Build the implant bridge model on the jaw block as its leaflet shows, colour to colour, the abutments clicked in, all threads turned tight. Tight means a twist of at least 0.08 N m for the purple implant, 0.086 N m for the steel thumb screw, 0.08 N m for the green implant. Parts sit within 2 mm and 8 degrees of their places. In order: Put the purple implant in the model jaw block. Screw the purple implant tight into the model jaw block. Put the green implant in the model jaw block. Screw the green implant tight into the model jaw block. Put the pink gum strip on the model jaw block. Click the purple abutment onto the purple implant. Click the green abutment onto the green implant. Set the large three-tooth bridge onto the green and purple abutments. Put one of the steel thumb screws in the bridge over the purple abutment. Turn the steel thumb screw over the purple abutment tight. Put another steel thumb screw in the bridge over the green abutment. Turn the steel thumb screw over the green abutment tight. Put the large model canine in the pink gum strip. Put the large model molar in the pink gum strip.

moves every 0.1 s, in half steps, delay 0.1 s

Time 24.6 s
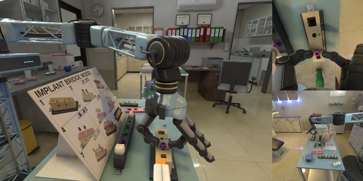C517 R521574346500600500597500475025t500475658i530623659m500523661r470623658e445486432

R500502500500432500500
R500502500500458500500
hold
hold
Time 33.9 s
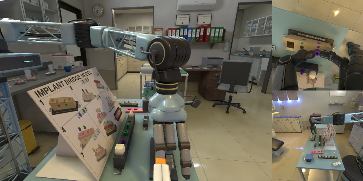C517 R521575345500600500500500400012t500480657i530598674m500516659r470600675e445487431

R498502501502576499500i500498501r500497501e500500500
R498502501500576500500
R498502501500574500500e498504504
R498502501500574500500
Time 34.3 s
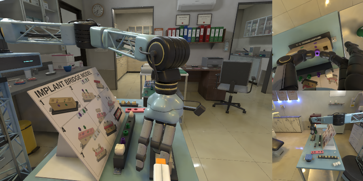C517 R520575345500600500445500416012t500480657i530595676m500516659r470596676e445487431

R498502501500570500500e498504504
R498502501500544500500
hold
hold
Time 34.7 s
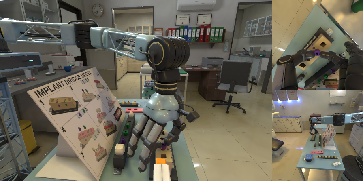C517 R520575345500600500413500450012t500480657i530594676m500515659r470596676e445488431

hold
R500500500500500500500
hold
hold
hold
R500500500500500500500
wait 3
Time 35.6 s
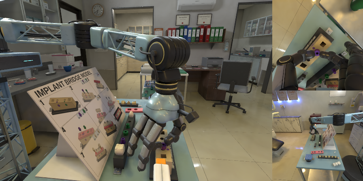C517 R520575345500600500413500451012t500480657i530594676m500515659r470596676e445488431

R500502500500498500500t500504499m500494498r500499500
R498502501499494498500t500501500m500498500r500499500
R498502501499494498500t500499500m500501500r500501500
R498504501500494500500r500501500
R500504500500490500500t500499500m500501500
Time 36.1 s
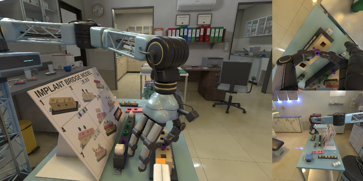C517 R520575345500600500414500449013t500480657i530594676m500516659r470595676e445487432

R500502500500480500500t500498500m500501500
R498502501500460500500t500496500i500502499m500504500r500502499e502504499
R500502500500440500500t500495500m500506500
R500500500500430500500t500495500e500502500
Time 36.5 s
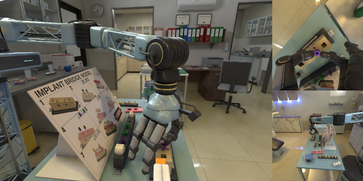C517 R520575345500600500424500435017t500477657i530595676m500518659r470596676e445488432

R502498499500428500500t500498500i500508497m500502500r500507496
R500500500500430500500t500500501i500514492m500501501r500516491e502500496
R502498499500430500500t500501501i500516490r500516490
R500500500498430501500i500516489r500516489e500502500
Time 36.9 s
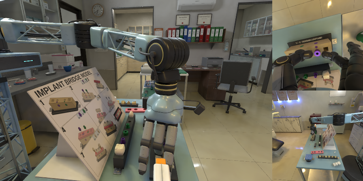C517 R520575345500600500467500405025t500474657i530603672m500522659r470605671e445487431

R500500500500430500500r500512491
R501500502500428500500i500508495r500509493e502504499
R500498500500430500500i500506496r500505496
R500500500500430500500i500505496
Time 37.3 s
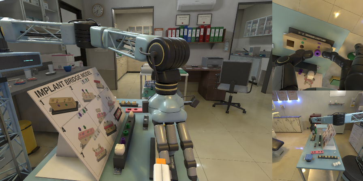C517 R521575345500600500521500402025t500475658i530620661m500523660r470622659e445487431

R500498500500430500500r500501499e500498500
R500500500500430500500
R501502502498430501500e500500500
R501498502500430500500e500502500
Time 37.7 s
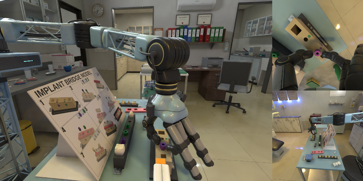C517 R521575345500600500567500426025t500475658i530623658m500523660r470624658e445487431

R500500500500430500500
R499500498500430500500e500500500
R500498500500430500500
R498500501498430501500e502498499
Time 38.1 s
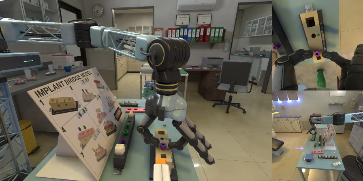C517 R521575346500600500596500471025t500475658i530623658m500523660r470624657e445487431

R500500500498428501500e500500500
R500500500500428500500
R500500500500436500500e500500500
R500498500500460500500
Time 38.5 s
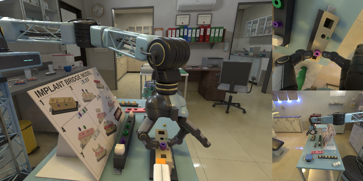C517 R521575346500600500597500524025t500475658i530623658m500523660r470624657e445486431

hold
hold
hold
R500500500500502500500t500504500m500497500
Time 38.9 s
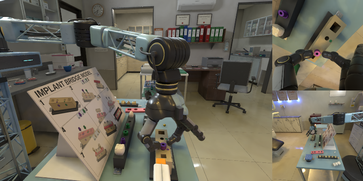C517 R521575346500600500591500541025t500475658i530623658m500523660r470624657e445486431

R500500500500504500500t500505500m500495500
R499500498500512500500m500495500
R499500498500520500500t500501500m500495500
R500500500500540500500t500498500m500495500e500504500
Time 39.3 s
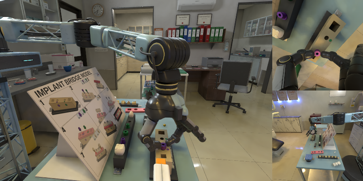C517 R521575346500600500594500535017t500478658i530623658m500518660r470624657e445486431

R500500500500560500500t500500499m500499499
R500500500500570500500t500503498i500499501m500496497r500496503e500504500
R499500498500572500500t500505497i500495504m500493495r500493506
R499500498500572500500t500506498i500491507m500492496r500492506e500506500
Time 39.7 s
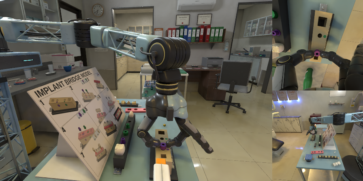C517 R521575346500600500600500491015t500478657i530623659m500517660r470622659e445486431

R499500498500570500500i500492506m500491496r500492506
R499500498500570500500i500492506r500492506e498502501
R499500498502572499500t500505498i500492505r500492505
R499500498502572499500i500492505m500491496r500492505e498502501
